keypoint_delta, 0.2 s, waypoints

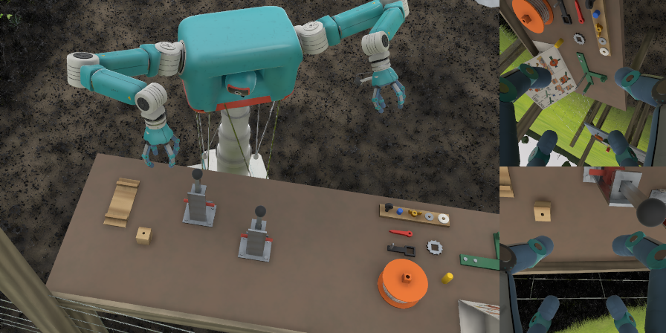R -198 1276 888, 10 95 -29, 65 -28 -71, 69, tips 0 -41 123, 42 0 123, 0 41 123, -41 0 123. L 547 1265 1127, 35 70 -62, -34 71 62, 74, tips 0 44 123, 43 0 123, 0 -43 123, -43 0 123. Base. Camera 2458, 4 83 56, 100 -5 0

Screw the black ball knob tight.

R488497502498501495503493491t500500500i501500500m500500500r500500500 L500500500499503502502497497t500500500i500500500m500500500r500500500
